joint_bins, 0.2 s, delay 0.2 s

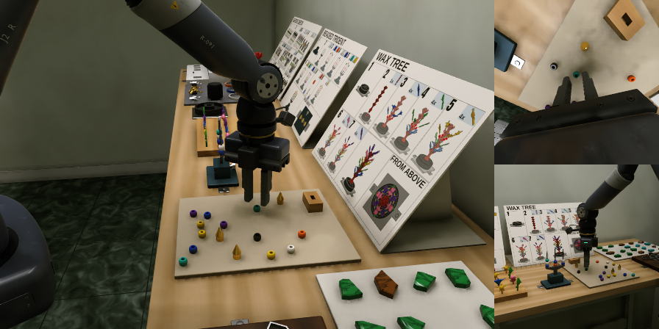R joints 13 48 84 0 49 -36, 530 -109 41, 0 0 -100, 40 -92 0, 24. Torso joints 546. Base. Camera 102 -608 420, 57 70 -43, 77 -63 -1

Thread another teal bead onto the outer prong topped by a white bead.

128 129 128 128 127 128 55 128 128 128 128
